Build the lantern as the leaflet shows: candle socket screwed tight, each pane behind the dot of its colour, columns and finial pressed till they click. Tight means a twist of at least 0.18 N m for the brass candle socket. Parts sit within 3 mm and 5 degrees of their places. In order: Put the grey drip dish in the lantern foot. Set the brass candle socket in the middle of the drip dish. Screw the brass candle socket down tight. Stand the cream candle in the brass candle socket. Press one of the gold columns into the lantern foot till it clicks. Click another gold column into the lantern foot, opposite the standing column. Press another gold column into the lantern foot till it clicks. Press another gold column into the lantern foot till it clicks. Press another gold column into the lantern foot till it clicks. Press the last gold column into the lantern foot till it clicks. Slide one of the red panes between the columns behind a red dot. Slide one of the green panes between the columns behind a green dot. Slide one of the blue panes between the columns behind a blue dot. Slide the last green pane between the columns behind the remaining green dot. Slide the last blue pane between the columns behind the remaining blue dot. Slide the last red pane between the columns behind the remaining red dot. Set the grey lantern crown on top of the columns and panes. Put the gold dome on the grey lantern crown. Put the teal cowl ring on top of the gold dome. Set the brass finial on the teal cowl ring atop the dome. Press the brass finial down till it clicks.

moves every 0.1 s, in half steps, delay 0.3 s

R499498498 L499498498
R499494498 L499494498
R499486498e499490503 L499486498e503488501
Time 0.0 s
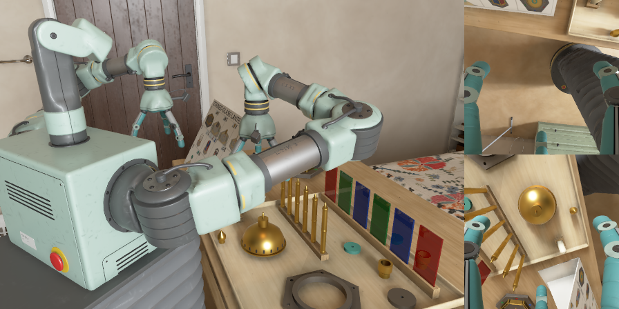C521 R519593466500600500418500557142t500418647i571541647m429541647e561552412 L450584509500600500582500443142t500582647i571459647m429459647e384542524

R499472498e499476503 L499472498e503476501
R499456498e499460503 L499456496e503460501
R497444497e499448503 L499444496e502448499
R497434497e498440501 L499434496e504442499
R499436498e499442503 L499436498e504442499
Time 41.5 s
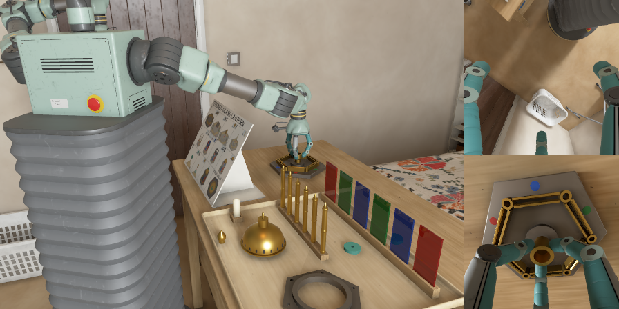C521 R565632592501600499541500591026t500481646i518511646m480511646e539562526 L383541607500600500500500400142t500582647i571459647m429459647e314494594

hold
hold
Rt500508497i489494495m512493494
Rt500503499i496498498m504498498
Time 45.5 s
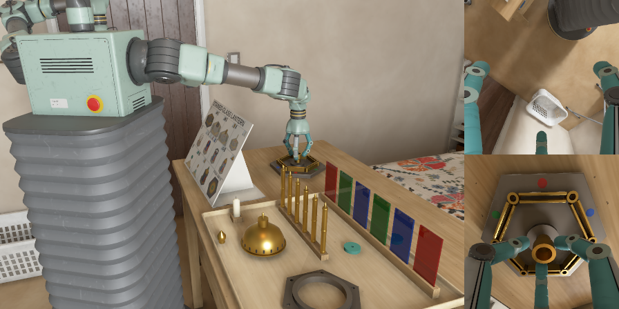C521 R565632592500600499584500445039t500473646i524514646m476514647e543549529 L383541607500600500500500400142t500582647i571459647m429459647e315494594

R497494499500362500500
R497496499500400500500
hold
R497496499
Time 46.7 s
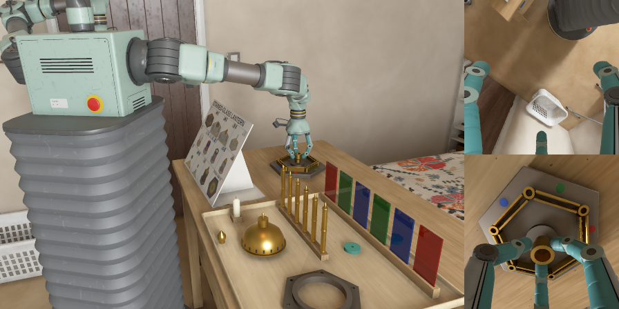C521 R565632592501600500584500555029t500478646i519511647m479512647e544547529 L383541607500600500500500400142t500582647i571459647m429459647e315494594

Rt500510495i482490492m518490492
Rt500509496i484491493m515491493
R495496497500506500500t500507497i487493494m513493494
R495496497500546500500
R495496497500590500500t500508496i485492492m515492493
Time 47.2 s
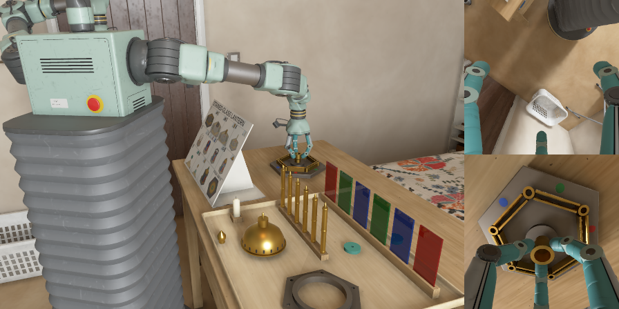C521 R565632592501600500584500555026t500481646i518510647m480511646e543547529 L383541607500600500500500400142t500582647i571459647m429459647e315494594

R495496497500626500500t500510496i483492492m516491492
R497496497500640500500i482491491m517490492
R497496497500646500500
R496496495500646500500
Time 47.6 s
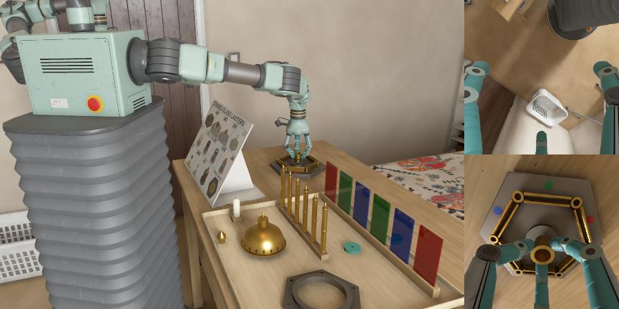C521 R565632592500600499598500519026t500481645i519510647m481511646e543548529 L383541607500600500500500400142t500582647i571459647m429459647e315494594

R494496495500646500500
R494496495500646500500
R494496495500646500500t500510495i480493490m514489492
R494496495500646500500
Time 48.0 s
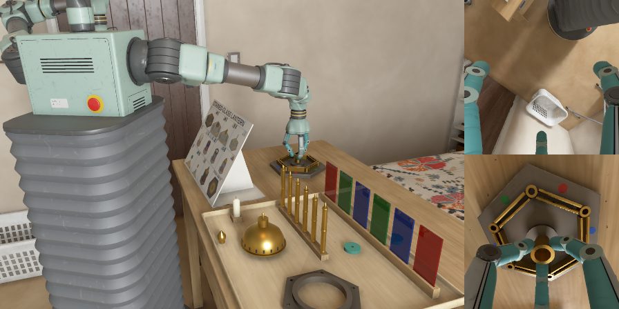C521 R566632592500600499581500441026t500481646i520509647m482511646e543549529 L383541607500600500500500400142t500582647i571459647m429459647e315494594

R494496495500646500500
R494496495500646500500
R492496496500646500500i480495491e492520502
R492496496500646500500
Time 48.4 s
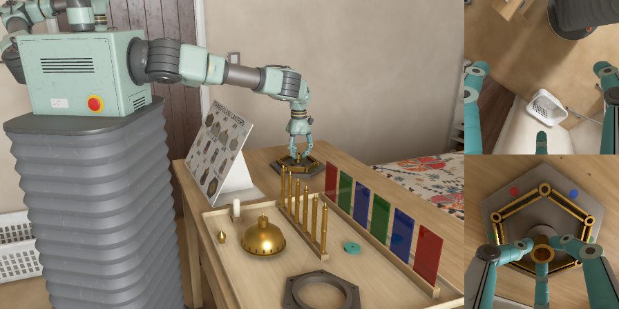C521 R566632592500600500522500402026t500480646i520508647m482510646e543550528 L383541607500600500500500400142t500582647i571459647m429459647e315494594

R492496496500648500500
R493496498500648500500
R493494498500646500500
R493494498501646502500
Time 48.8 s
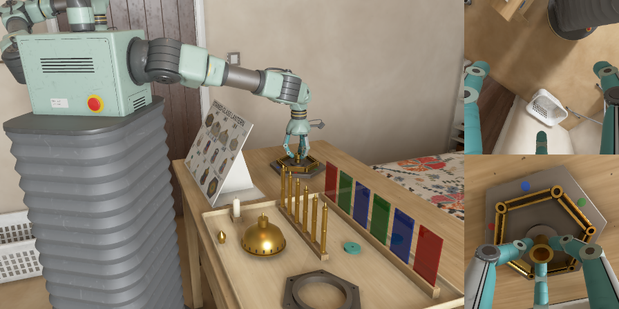C521 R566632592500600500443500418026t500479646i519508646m482509646e543553527 L383541607500600500500500400142t500582647i571459647m429459647e314494594

R493494498501646502500
R493494498501646502500
R493494498500646500500
R493494498500646500500
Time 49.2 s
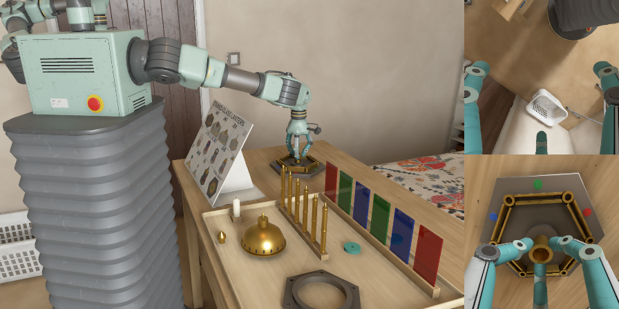C521 R566632592500600501400500498026t500479646i518509646m480508646e542555526 L383541607500600500500500400142t500582647i571459647m429459647e314494594

R493494498500646500500t500513495i484494492
R494494500500646500500
R496494499500646500500
R496494499500646500500t500512495i485492492m518493492e487522511
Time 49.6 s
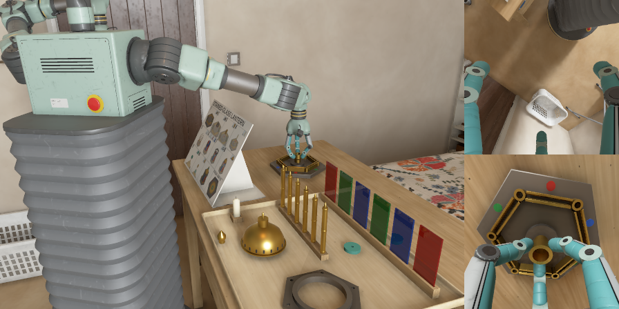C521 R566632592500600500431500572026t500479646i517509646m479508646e541558526 L383541607500600500500500400142t500582647i571459647m429459647e314494594

R495494497500646500500
R495494497500638500500
R495494497500598500500
R495494497500554500500
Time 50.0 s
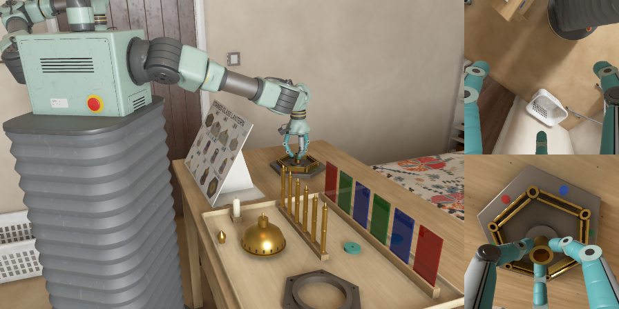C521 R565632592501600500507500600026t500480646i517510646m480510647e540561526 L383541607500600500500500400142t500582647i571459647m429459647e315494594

hold
hold
Rt500510495i483491491m517490491
hold
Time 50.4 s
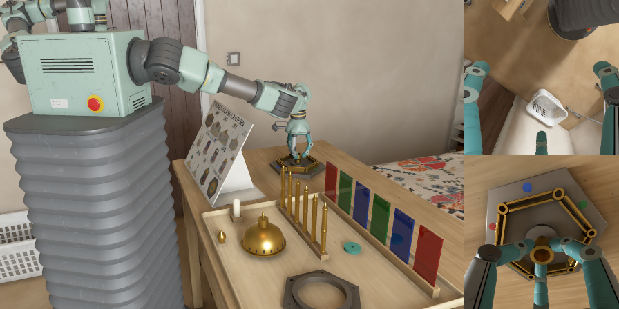C521 R565632592501600499548500588026t500481646i518510647m480510647e539562526 L383541607500600500500500400142t500582647i571459647m429459647e315494594

Rt500505498i491495496m509495496
Rt500500501i500500501m501500500
Rt500499500i501501500m499501500
Rt500498500i502501500m498501500
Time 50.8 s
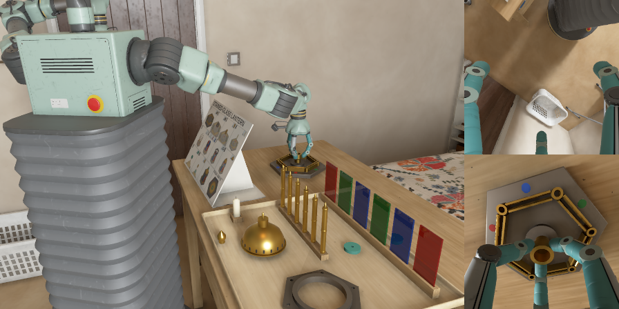C521 R565632592501600499549500587026t500481646i518510647m480510647e539562526 L383541607500600500500500400142t500582647i571459647m429459647e315494594

Rt500496499i503501499m498501499
Rt500495500i505502499m497502499
Rt500496500
Rt500497501m499501500
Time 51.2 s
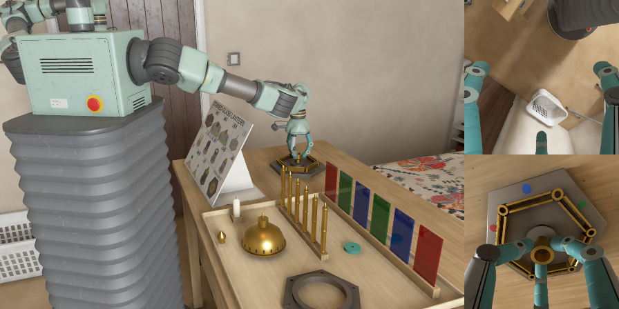C521 R565632592500600500548500588031t500478646i520512647m477512647e539562526 L383541607500600500500500400142t500582647i571459647m429459647e315494594

R497496499502476499500i501501500m501500500
R497496499502432499500m501500500
R499496498500390500500
R499496498500364500500
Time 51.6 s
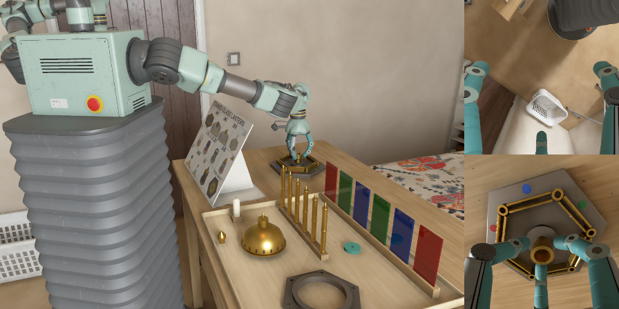C521 R565632592500600500547500589039t500473647i524513646m475514647e539562526 L383541607500600500500500400142t500582647i571459647m429459647e315494594

R499496496500358500500
R497496499500356500500
R497496497500356500500
R497496499500356500500
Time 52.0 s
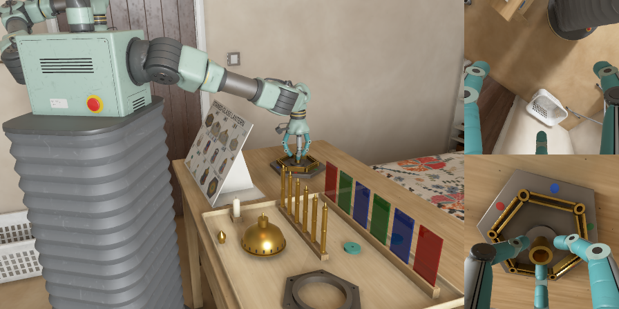C521 R565632592500600500480500598039t500473647i524514646m476514646e540560526 L383541607500600500500500400142t500582647i571459647m429459647e315494594

R499496496500356500500
R497496499500356500500
R497496497500356500500
R497496499500354500500
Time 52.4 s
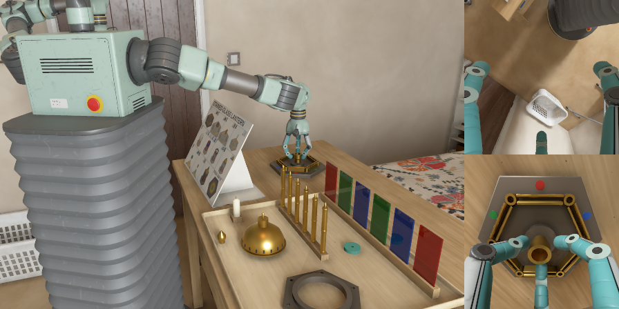C521 R565632592500600500420500560039t500473647i524514646m476514646e541557526 L383541607500600500500500400142t500582647i571459647m429459647e315494594

R497496499500354500500
R497496499502354499500
R497496497500356500500
R497496497500356500500
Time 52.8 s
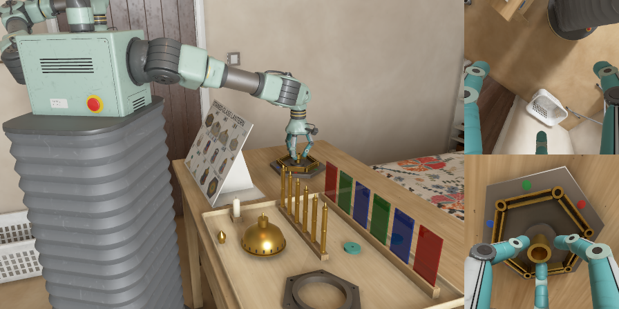C521 R565632592500600500402500482039t500473647i524514646m476514646e542555527 L383541607500600500500500400142t500582647i571459647m429459647e315494594

R497496499500356500500
R497496499500356500500
R499496498500356500500
R497496497500356500500
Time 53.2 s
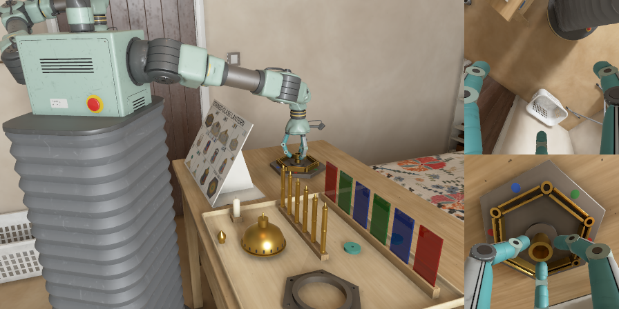C521 R565632592500600500447500415039t500473647i524514646m476514646e543552527 L383541607500600500500500400142t500582647i571459647m429459647e315494594

R497496499500356500500
R497496499500356500500
R497496497500356500500
R497496499501356502500
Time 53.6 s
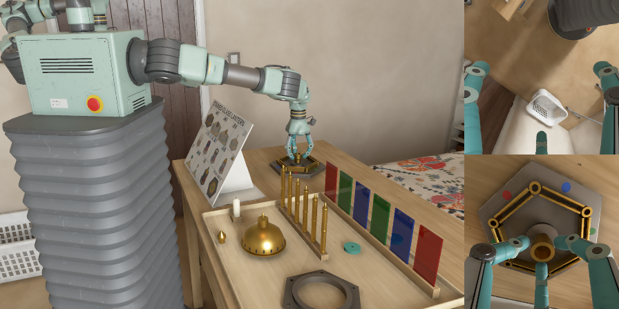C521 R565632592500600500536500407039t500473647i524514646m476514646e543550528 L383541607500600500500500400142t500582647i571459647m429459647e315494594

R497496497501356502500
R497496499500356500500
R497496499500354500500
R497496499500354500500
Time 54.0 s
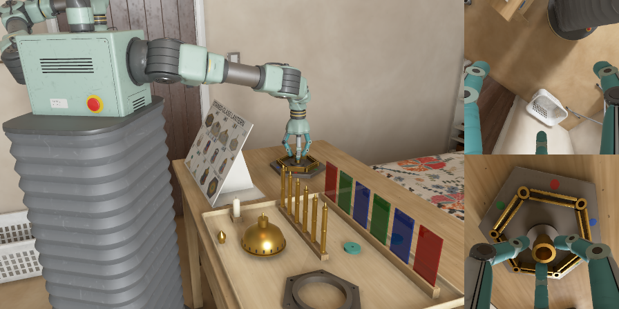C521 R565632592500600499589500454039t500473647i524514646m476514646e543549529 L383541607500600500500500400142t500582647i571459647m429459647e315494594

R497496497500380500500
R497494499500424500500
hold
R497496499
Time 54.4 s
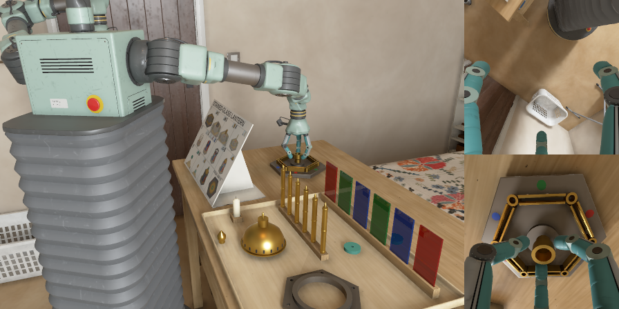C521 R565632592500600499594500535039t500473647i524514646m476514646e543547529 L383541607500600500500500400142t500582647i571459647m429459647e315494594

Rt500506500i493496500m507496500
Ri492495500m509495500
Rt500506500i496498500m504498500
Rt500501499m502499499
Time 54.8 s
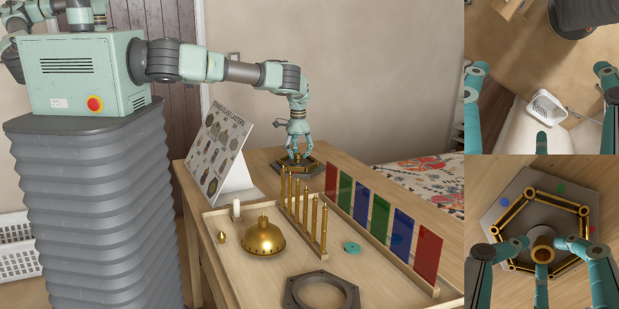C521 R565632592500600499583500555039t500473647i524514646m476513646e544546529 L383541607500600500500500400142t500582647i571459647m429459647e315494594

Rt500504498i495497497m507497497
Rt500508496i488493494m513493494
Rt500512495i483491492m518490491
Ri484491492
R495496497502524499500t500506497i489494495m512494494
R495496497502568499500e496514501
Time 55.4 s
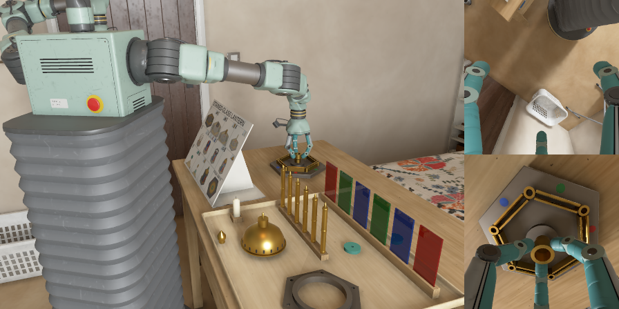C521 R565632592500600499583500555027t500481646i519511646m480511647e543547529 L383541607500600500500500400142t500582647i571459647m429459647e315494594

R497496497500610500500t500507497m513493494
R497496497500636500500t500508496i486493493m514491493
R497496497500644500500t500509496i484493492m515490492
R495496497500646500500t500510496i483493492m515489492
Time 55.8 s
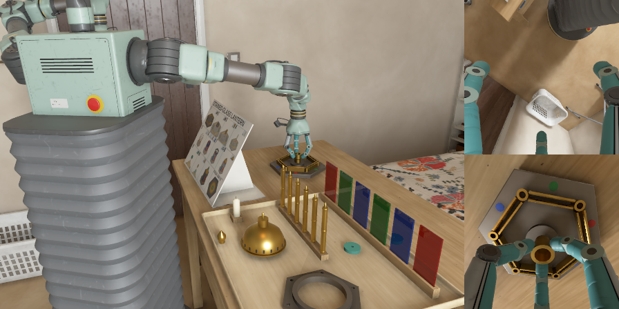C521 R565632592500600500596500529026t500481645i519510646m481512646e543548529 L383541607500600500500500400142t500582647i571459647m429459647e315494594

R497494497500646500500
R494494495500646500500i482493492
R494494495500646500500
R494494495500646500500
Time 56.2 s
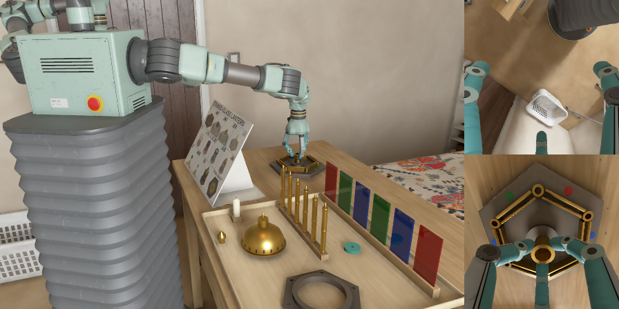C521 R565632592500600500591500459026t500481645i520510646m482511646e543549529 L383541607500600500500500400142t500582647i571459647m429459647e315494594

R494496495500646500500
R494496495500646500500
R494496495500646500500t500511495i481495491m513490493
R494496495500646500500
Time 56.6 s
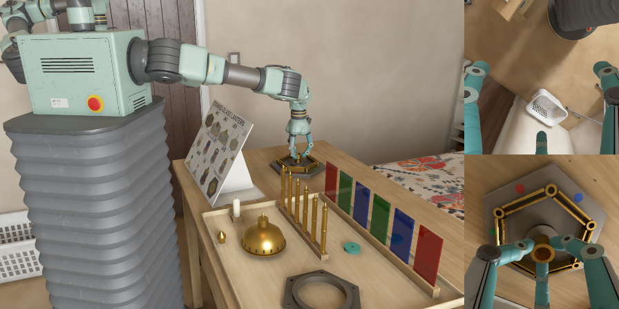C521 R566632592500600500521500402026t500480646i520509646m483511646e543551528 L383541607500600500500500400142t500582647i571459647m429459647e314494594

R492494496501646502500
R492494496501646502500
R492494496499646503500
R492494496498646501500i483496493
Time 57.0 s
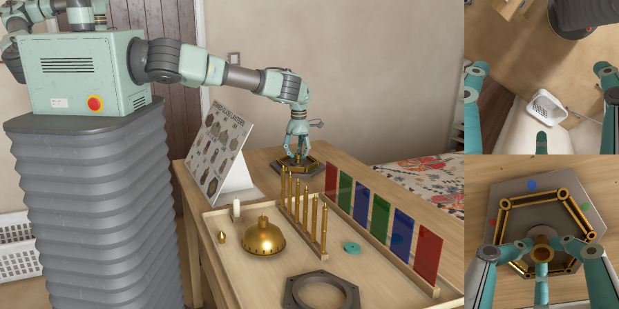C521 R566632592500600501442501418026t500480646i519509646m482510646e543553527 L383541607500600500500500400142t500582647i571459647m429459647e314494594

R492494496498646501500
R493494498500646500500e490520503
R491494499500646500500
R491496499501646502500
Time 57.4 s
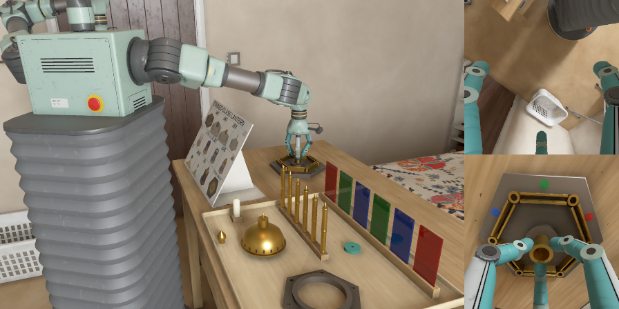C521 R566632592500600500401500487026t500479646i518509646m481509646e542554527 L383541607500600500500500400142t500582647i571459647m429459647e314494594

R493494498501644502500
R493494498501644502500t500513494i486495493m517493492
R494494500500646500500
R494494500500646500500
